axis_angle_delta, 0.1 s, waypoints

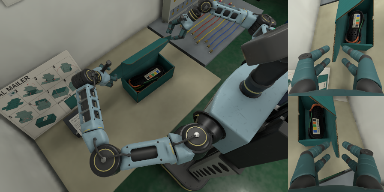R 536 -215 1027, 37 56 -74, 93 -22 30, 29, tips 19 -23 131, 19 23 131, -19 23 131, -19 -23 131. L 566 218 1028, 28 -61 -74, -95 -8 -30, 30, tips 19 23 131, 19 -23 131, -19 -23 131, -19 23 131. Base. Camera 87 436 1722, 35 -33 -88, -70 -72 -1

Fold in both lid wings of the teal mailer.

right position: 0.7 0.9 -1.3; rotation: 0.34 0.40 -0.85 0.7; gripper: 1.6; thumb: 0.0 0.7 0.0; index: 0.0 -0.8 0.0; middle: 0.0 -0.7 0.0; ring: 0.0 0.8 0.0
left position: 0.5 -1.1 -1.3; rotation: -0.73 0.08 0.68 0.3; gripper: 2.0; thumb: 0.0 -0.5 0.0; index: 0.0 0.4 -0.1; middle: 0.0 0.5 -0.1; ring: 0.0 -0.6 0.0
base: 0.0 0.0 0.0
